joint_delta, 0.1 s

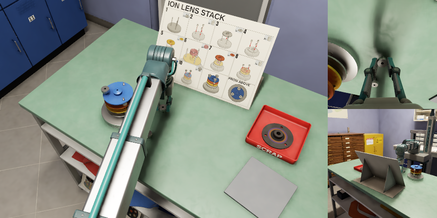R joints -19 95 166 166 0 -95 -5, 796 256 47, 0 0 -100, 40 -92 0, 25. Torso joints 574. Camera 273 -124 845, 50 36 -78, 55 -83 -3

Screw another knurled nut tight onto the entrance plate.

R496527501501499472259475
